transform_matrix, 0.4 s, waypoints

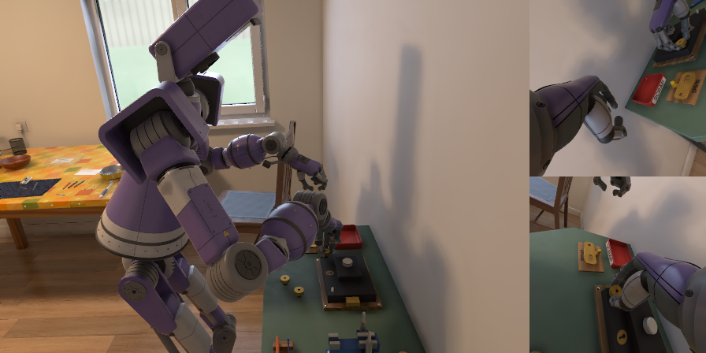R 406 -28 58, 0 -1 -100, 60 80 -1, 18, tips 15 31 124, 23 64 125, 7 63 126, -10 42 57. L 418 238 125, 34 4 -94, -77 59 -25, 9, tips 17 -30 106, 18 -64 107, 6 -44 74, -10 -40 66. Base. Camera 266 -961 686, -2 92 -38, 100 -1 -6
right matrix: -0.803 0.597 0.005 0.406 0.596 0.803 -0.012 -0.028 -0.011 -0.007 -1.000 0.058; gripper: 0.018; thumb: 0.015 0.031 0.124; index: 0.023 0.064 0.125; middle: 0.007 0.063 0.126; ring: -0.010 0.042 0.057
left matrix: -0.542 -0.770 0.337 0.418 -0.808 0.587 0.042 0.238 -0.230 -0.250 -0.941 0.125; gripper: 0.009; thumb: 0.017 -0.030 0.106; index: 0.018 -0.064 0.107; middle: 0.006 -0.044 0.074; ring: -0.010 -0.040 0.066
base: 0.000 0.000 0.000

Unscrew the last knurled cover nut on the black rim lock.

right matrix: -0.974 -0.226 -0.001 0.406 -0.226 0.974 -0.001 -0.028 0.001 -0.001 -1.000 0.058; gripper: 0.003; thumb: 0.016 0.039 0.121; index: 0.023 0.059 0.123; middle: 0.006 0.057 0.123; ring: -0.010 0.043 0.055
left thumb: 0.018 -0.029 0.106; index: 0.018 -0.064 0.108; ring: -0.010 -0.040 0.065
base: -0.001 0.000 0.000
